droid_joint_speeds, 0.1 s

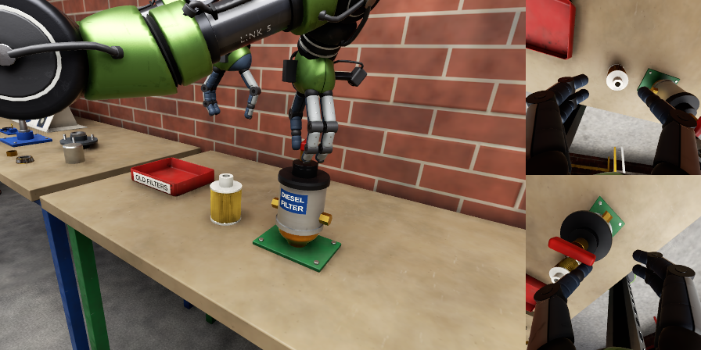R joints 17 15 99 41 -103 111, 554 -291 224, 0 0 -100, -41 -91 0, 57, tips 0 -39 146, 12 35 147, -12 35 147. L joints -22 21 94 24 -82 146, 578 -31 248, 0 0 -100, 49 -87 0, 70, tips 0 44 146, 12 -43 147, -12 -43 147. Torso joints 813. Camera 193 -617 343, 60 72 -34, 78 -63 5

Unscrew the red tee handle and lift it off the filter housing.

[-0.06, 0.33, -0.49, -0.04, 0.15, -0.07, 0.57, 0.000, 0.013, -0.010, 0.000, 0.000, 0.000, 0.000, 0.000, 0.000, 0.00, 0.00, 0.00, 0.00, 0.00, 0.00, 0.44, 0.000, 0.000, 0.000, 0.000, 0.000, 0.000, 0.000, 0.000, 0.000, 0.000]
